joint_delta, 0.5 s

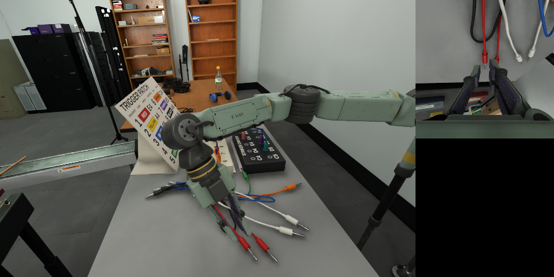R joints -3 94 -90 46 -58 103 106, 728 347 58, -47 18 -86, -72 -64 27, 18. Torso joints 600. Base. Camera 706 626 447, 22 -84 -49, -97 -22 -6

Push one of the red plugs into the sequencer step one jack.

R514482499519499486486500 B500500500
